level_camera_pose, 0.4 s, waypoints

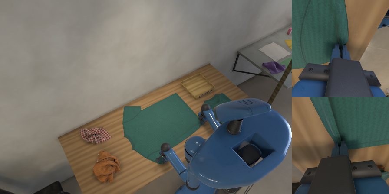R 458 1926 1283, 0 100 -1, -52 0 85, 6. L 97 1926 912, 0 100 0, 53 0 -85, 10. Base. Camera 2741, -2 77 64, 100 3 0
R615982571500600499448500585006 L524982478500600500553500415010 B500500500

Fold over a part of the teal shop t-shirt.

R614982571500600500448500585007 L524982479500600501553501415005
